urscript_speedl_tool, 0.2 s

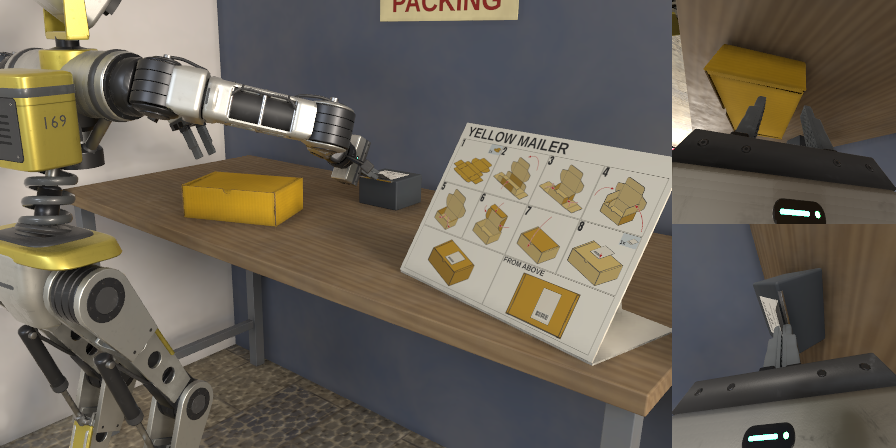R 89 349 1588, 57 49 65, -33 87 -37, 0. L -334 301 1638, 40 91 -15, 36 0 93, 50. Base. Camera 438, 0 29 96, 100 1 0

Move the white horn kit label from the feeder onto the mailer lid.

speedl(in_tool([-0.003, -0.013, -0.008, 0.00, 0.00, 0.00]), a=5) # right
rq_move(255) # right
speedl(in_tool([0.000, 0.000, 0.000, 0.00, 0.00, 0.00]), a=5) # left
rq_move(140) # left
set_base([0.000, 0.000, 0.00])
